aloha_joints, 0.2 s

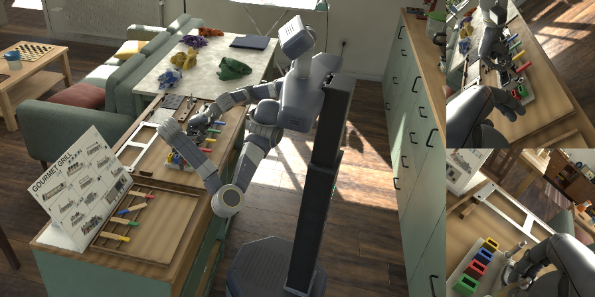R joints 9 62 -77 105 24 -97 70, 454 48 149, 8 1 -100, 98 16 8, 5, tips 15 37 125, 24 57 125, 6 57 125, -10 43 56, -22 42 51. L joints 82 70 -61 103 108 -101 -51, 362 310 231, -1 0 -100, -26 97 0, 66, tips 15 -6 125, 24 -88 126, 6 -87 125, -10 -40 66, -21 -39 59. Torso joints 608. Base. Camera -255 1375 1154, 32 -75 -58, -91 -41 3
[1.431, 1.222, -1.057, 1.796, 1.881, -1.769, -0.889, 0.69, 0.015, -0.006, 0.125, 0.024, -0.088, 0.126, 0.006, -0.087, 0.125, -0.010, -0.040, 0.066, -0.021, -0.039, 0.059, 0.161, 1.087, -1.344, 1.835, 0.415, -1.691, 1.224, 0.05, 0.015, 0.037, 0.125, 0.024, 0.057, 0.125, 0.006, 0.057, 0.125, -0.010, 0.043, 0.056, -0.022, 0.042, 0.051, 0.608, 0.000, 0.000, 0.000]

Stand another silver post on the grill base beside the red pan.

[1.431, 1.224, -1.055, 1.795, 1.883, -1.770, -0.889, 0.69, 0.015, -0.005, 0.125, 0.024, -0.088, 0.126, 0.006, -0.087, 0.125, -0.010, -0.040, 0.066, -0.021, -0.039, 0.059, 0.177, 1.052, -1.385, 1.824, 0.377, -1.651, 1.234, 0.00, 0.015, 0.050, 0.120, 0.022, 0.051, 0.123, 0.005, 0.050, 0.122, -0.010, 0.042, 0.056, -0.021, 0.042, 0.051, 0.607, 0.000, 0.000, 0.000]
